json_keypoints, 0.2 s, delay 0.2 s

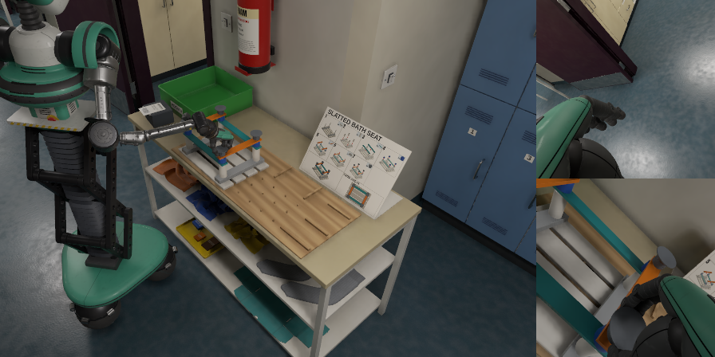R 67 -595 170, 0 0 -100, 86 -51 0, 28, tips 16 25 123, 23 68 124, 6 67 124, -10 42 56, -22 42 51. L 329 379 331, 0 0 -100, -100 -1 0, 96, tips 15 12 123, 21 -106 124, 4 -106 125, -13 -107 122, -28 -104 102. Base. Camera -1294 -976 1220, 76 10 -65, 15 -99 2
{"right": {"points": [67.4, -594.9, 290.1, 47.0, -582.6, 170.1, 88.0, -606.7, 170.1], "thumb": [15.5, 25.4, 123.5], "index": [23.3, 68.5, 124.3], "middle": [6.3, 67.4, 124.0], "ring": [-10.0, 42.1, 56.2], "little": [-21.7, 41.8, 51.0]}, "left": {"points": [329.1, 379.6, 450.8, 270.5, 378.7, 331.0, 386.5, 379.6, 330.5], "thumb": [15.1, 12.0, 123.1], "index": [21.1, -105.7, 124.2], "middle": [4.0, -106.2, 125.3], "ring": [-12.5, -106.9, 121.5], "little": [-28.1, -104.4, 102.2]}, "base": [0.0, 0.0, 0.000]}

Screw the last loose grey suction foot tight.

{"right": {"points": [67.9, -596.3, 291.8, 57.8, -583.8, 171.8, 78.1, -609.4, 171.9], "thumb": [16.4, 42.1, 118.8], "index": [22.2, 61.6, 122.9], "middle": [6.1, 61.9, 122.0], "ring": [-10.5, 41.7, 56.7], "little": [-21.0, 41.0, 51.6]}, "left": {"points": [329.3, 378.7, 451.0, 270.7, 377.8, 331.3, 386.7, 378.8, 330.8]}, "base": [0.0, -0.2, -0.001]}
